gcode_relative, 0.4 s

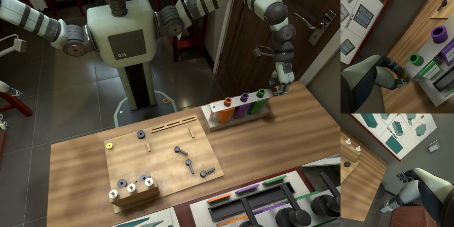R 475 -329 1138, 1 1 -100, 96 -29 0, 81, tips 13 -10 103, 18 89 104, 3 90 105, -11 90 102. L 492 508 933, -1 0 -100, -100 0 1, 21, tips 13 -22 105, 20 -57 105, 5 -56 105, -8 -34 55. Base. Camera 852 -3 1536, -52 12 -84, 28 96 -3

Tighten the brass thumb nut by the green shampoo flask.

T2 G91 G1 X-0.1 Y0.6 Z0.3 A-0.1 B0.1 C-19.7 S2.8
T2 M100 (thumb) 2.1 -20.2 -7.3
T2 M100 (index) -0.7 8.3 -2.5
T2 M100 (middle) -0.1 7.1 -3.7
T2 M100 (ring) 0.0 0.0 -2.1
